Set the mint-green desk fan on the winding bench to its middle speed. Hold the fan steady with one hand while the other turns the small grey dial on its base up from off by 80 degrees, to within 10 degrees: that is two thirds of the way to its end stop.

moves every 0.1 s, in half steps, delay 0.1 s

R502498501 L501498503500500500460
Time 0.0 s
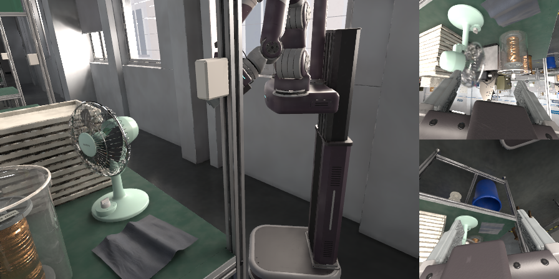C521 R512552574485591462596503471094e571452600 L496549452420558483511486402094e560454489

R494494493499498504500 L501498503488510498460
R481488482496494511500e500498500 L501498503470526495460e505508504
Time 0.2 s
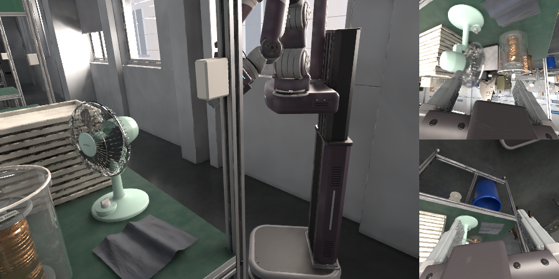C521 R512552574485591462596503471094e571452600 L496549452420558483510485402073e560454489

R465480468491488518500e493500495 L499496502449542494484
R453474455489484526500e489502494 L501498503433556492500
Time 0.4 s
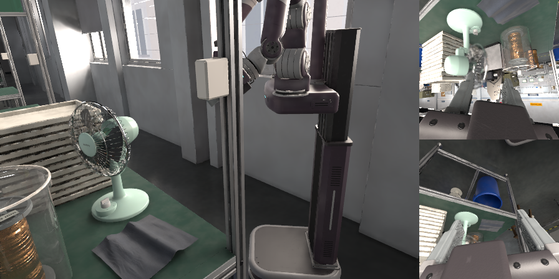C521 R509551571482590459596508474094e571452600 L496548452419557485498471404041e561455490

R445468448488484532500e492506493 L501498503424562493500e502504494
R445466446488484532500 L499498502421562495500
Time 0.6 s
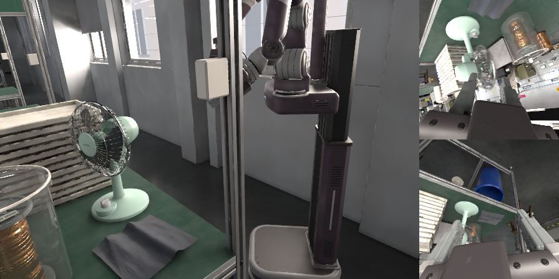C521 R503548566476586455596516480094e569452599 L496548452418556488477448418042e561456490

R443464445490484534500 L499498502419562496500
R443464445490486534500 L501496504419562496500
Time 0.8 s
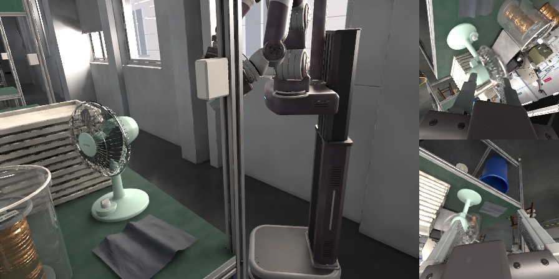C521 R497544560469581450595527485094e568453598 L496548452416554491459427444042e562457489

R445464448491486535500 L501496504420560498500
R445464448491486535500 L501498504419558500500
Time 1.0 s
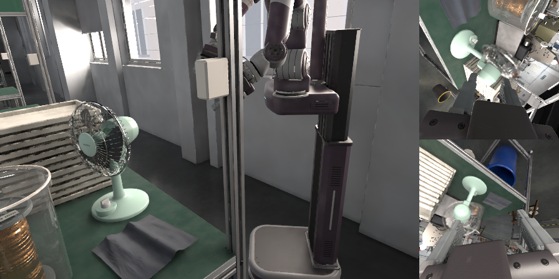C521 R491541554462575446592538488094e567454597 L496548452415553494449416479042e562458488

R445464448493488536500 L501498504416558501500
R445464448493490536500 L501496504418558504500
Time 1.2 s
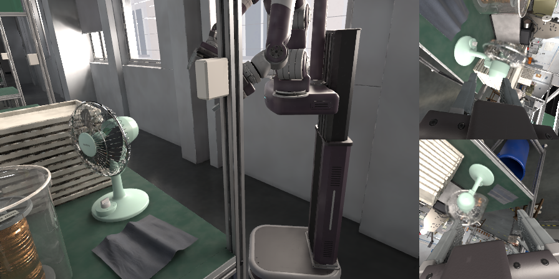C521 R485537548456568442587549492094e564455595 L495548453414551497449415516042e562460487

R445462448494490538500e488508491 L501496503422554503500e496502482
R445462448494490538500 L501498503430546504500
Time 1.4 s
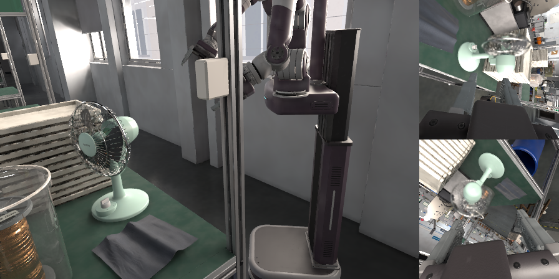C521 R479534542450561439580560494094e562456594 L495548453413549500458425551042e562461487

R445462448495490537500 L489500502443536505500
R446464448497492537500 L469504504458528504500
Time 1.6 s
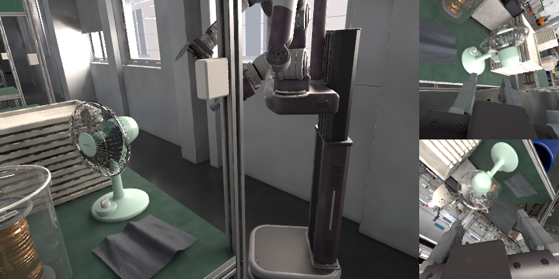C521 R473530536444553436571570496094e560458592 L495548453412548502469439573042e562461485

R446462450496494539500 L446508502467522503500
R446462450496496539500 L426512499471518504500
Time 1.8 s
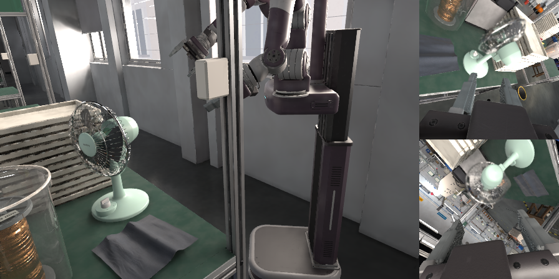C521 R467527531440545434561579498094e557461590 L491549453412547504477450584042e560463484

R446462450498498540500 L413514498471518504500
R446462450499498538500 L411516499471518504500
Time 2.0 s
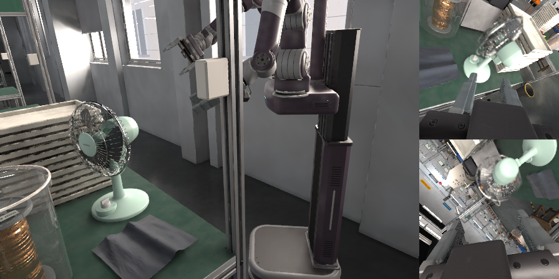C521 R461523525435536433549587498094e554464587 L482550452412547505484460590042e556465482

R448462451499498538500 L413514500471516504500
R447462453500500540500 L413514500471516504500
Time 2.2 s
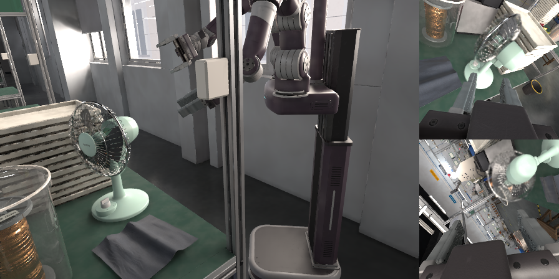C521 R455519519432527432537593499094e550468584 L472553452411546507491470595042e550469480

R449462454500502540500 L413514500471518504500
R450462452501502539500 L413514500470518506500
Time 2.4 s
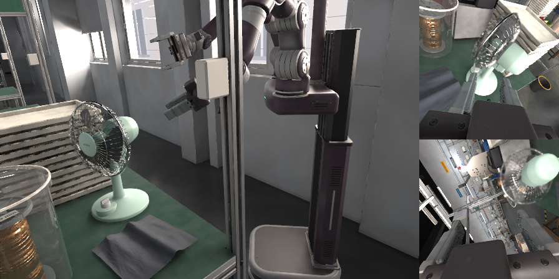C521 R449516514428517432523597499094e547472581 L462554452411546508498480598042e545472478

R456466456500502534500 L424512498473514505500
R467472469500504528500 L442508500479512505500
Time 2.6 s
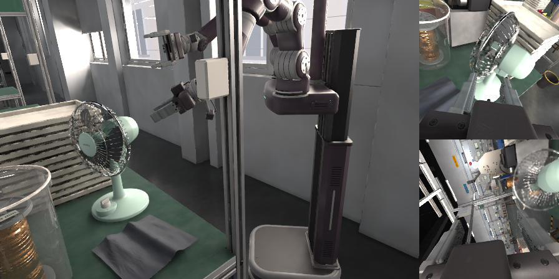C521 R443512508426508433510599500094e543477578 L453556451411545509506491599042e539476477

R483480483500504517500 L466502500486506503500
R498488495 L489498502
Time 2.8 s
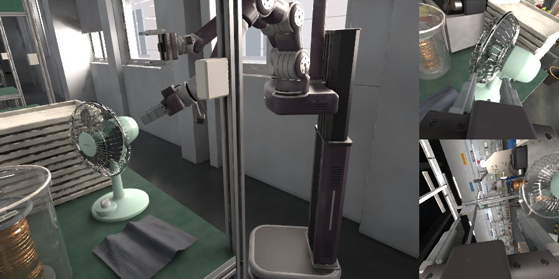C521 R439510505425502434502600501094e540481575 L447557451411544510510498599042e535479476

hold
hold
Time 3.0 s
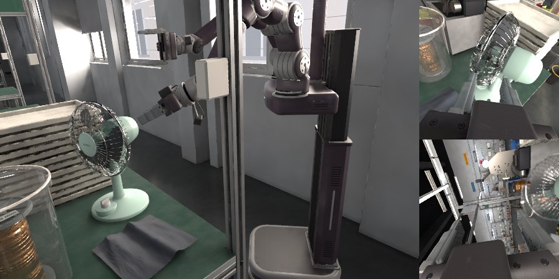C521 R439509505425501434500600500094e540482574 L446557451411544509510500600042e534480476

hold
hold
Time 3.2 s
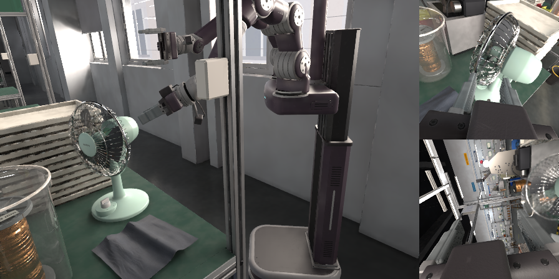C521 R440509505425500434500600500094e540482574 L446557451411544509510500600042e534480476

hold
R503496503 L504496501
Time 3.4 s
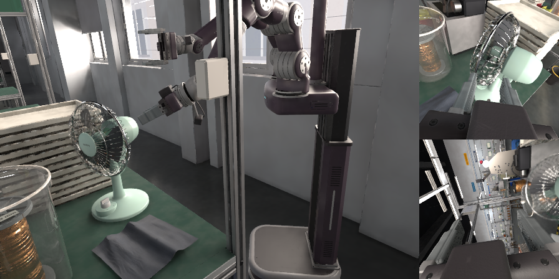C521 R439509505425501434500600500094e539482574 L446557451411544509510500600042e534480476

hold
hold
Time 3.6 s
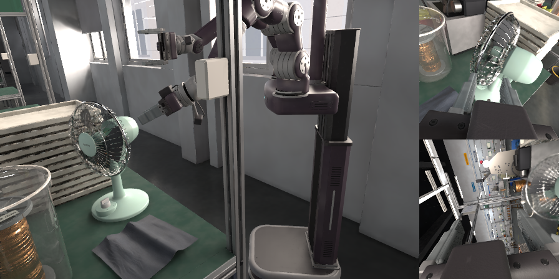C521 R439509505425500434500600500094e539482574 L446557451411544509509500600042e534480476

hold
hold
R501500503 L503500503
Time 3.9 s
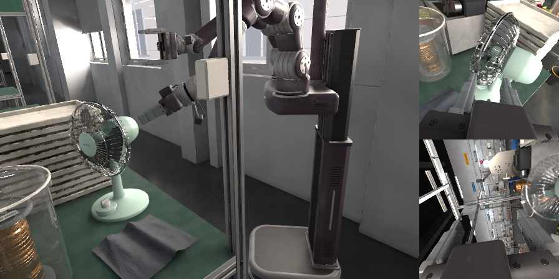C521 R439509505425500434500600500094e539482574 L446557451411544509509500600042e534480476

R503506503e498512499 L503506503e499510497
R503516503e498520499 L503514503e499520497
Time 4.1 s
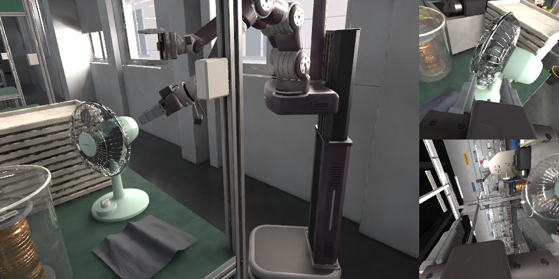C521 R439509505425501434500600500094e539482574 L446557451411544509509500600042e534480476

R504524501e498530499 L504524501e501530498
R504532501e498538499 L502532501e501538498
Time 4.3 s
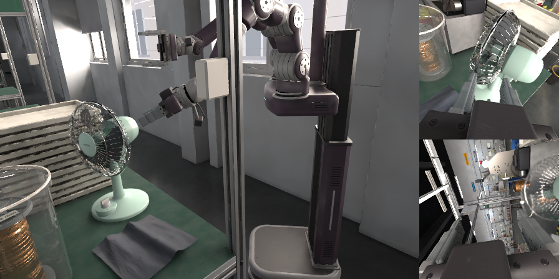C521 R439511505425500434500600500094e539484574 L446559451411544509510500600042e534482476

R504540501e498544499 L502540501e499544497
R503548503e496548499 L501546503e497548497
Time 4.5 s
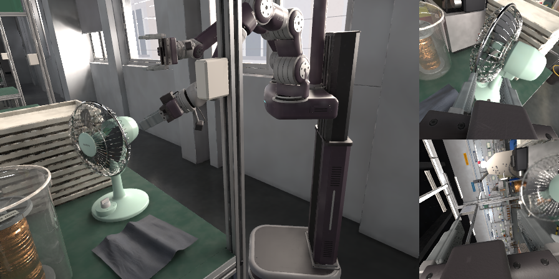C521 R439515505425500434500600500094e539488574 L446563451411544509509500600042e534486476

R503552503e494550498 L503550503e495552496
R503550503e496550499 L504548501e497550497
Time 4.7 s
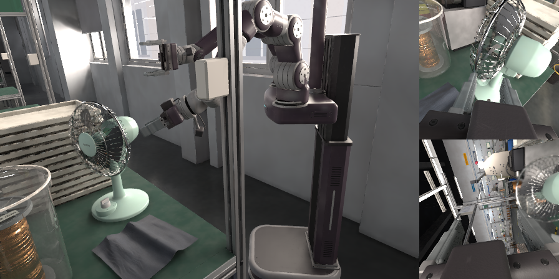C521 R439520505425500434500600500094e539492574 L446568451411544509509500600042e534491476

R504544501e496548499 L504544501e499548497
R504540501e498546499 L504540501e499546497
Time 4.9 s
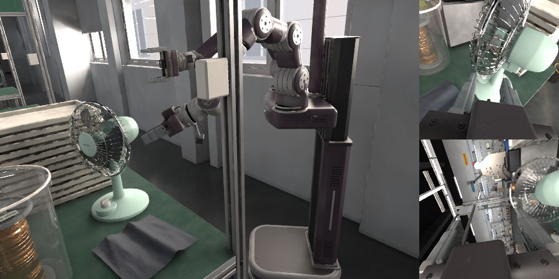C521 R439526505425501434500600500094e539498574 L446574451411544509509500600042e533496475

R504540501e498546499 L501540503e499546497
R503542503e498546499 L501540503e499548497
